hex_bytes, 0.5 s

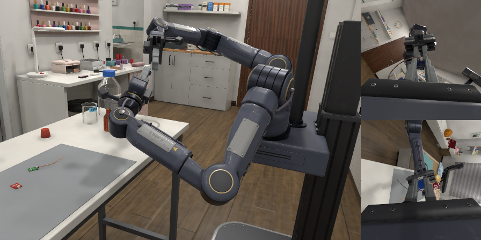R -78 129 990, 5 50 -86, 7 -87 -50, 14. L -105 154 945, 20 -49 85, 27 -80 -53, 17. Camera 412, 2 31 95, 100 -5 0

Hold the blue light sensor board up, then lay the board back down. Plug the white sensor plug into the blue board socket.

8457FC81360F61AB6FA188067FF800800800800FF3
